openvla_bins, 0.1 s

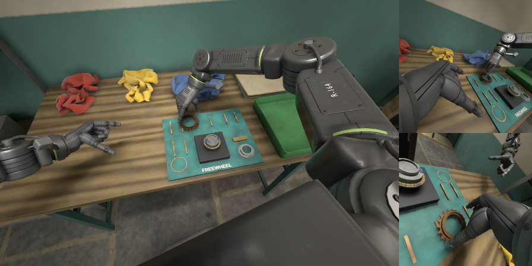R -43 -69 656, -1 59 81, -76 52 -39, 54, tips 13 -6 104, 13 84 105, 5 37 62, -8 34 55, -18 33 50. L -246 13 496, 84 24 50, 11 81 -57, 61, tips 13 11 103, 13 -89 104, 5 -37 63, -8 -33 56, -18 -33 50. Base. Head -23 54. Camera 562, 0 -58 -81

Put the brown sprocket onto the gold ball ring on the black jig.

128 131 134 128 128 128 172 128 128 128 128 128 128 128 128 128 128 128 128 128 128 128 128 128 128 128 128 128 193 128 128 128 128 128 128 128 128 128 128 128 128 128 128 128 128 128 128 128 128
